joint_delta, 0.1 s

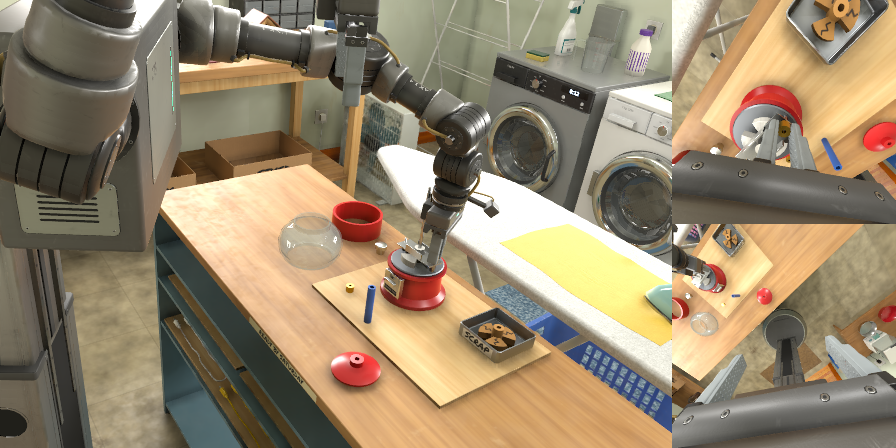R joints 161 9 -124 113 -40 56 -161, 379 -77 579, 0 0 -100, 0 -100 0, 110. L joints 84 13 -114 50 -69 12 99, 631 229 131, -5 2 -100, -52 -85 0, 16. Torso joints 867. Base. Camera 283 -896 828, 11 87 -49, 99 -7 8

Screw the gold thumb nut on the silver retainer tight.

R500500500500500500501500 L522499444540539517274496 B500500500
